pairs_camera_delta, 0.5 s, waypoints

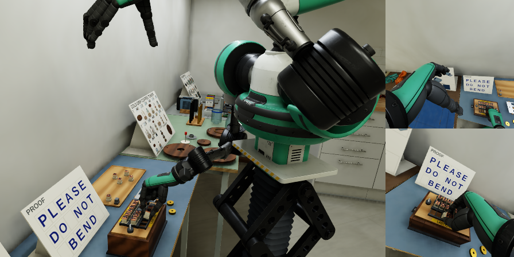R -133 247 866, -28 95 14, -94 -30 15, 3, tips 16 34 124, 16 59 126, 6 46 63, -10 43 56, -22 42 51. L -134 -173 557, -17 78 60, 94 -5 34, 96, tips 15 12 123, 21 -106 124, 4 -106 125, -13 -107 122, -28 -104 102. Base. Camera 611, 6 -95 -31

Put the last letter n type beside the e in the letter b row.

R: position x=-4 y=+6 z=-3 rotation rx=+7.3 ry=+2.2 rz=-5.3 grip=-3 thumb thumb_x=+0 thumb_y=+12 thumb_z=-4 index index_x=+2 index_y=-11 index_z=-4 middle middle_x=+0 middle_y=+0 middle_z=+0 ring ring_x=+1 ring_y=-1 ring_z=+0 little little_x=+0 little_y=+0 little_z=+0 | L: position x=-1 y=+0 z=+0 rotation rx=-0.4 ry=+0.1 rz=-0.3 | base forward=+0 left=+0 turn_left=+0.0
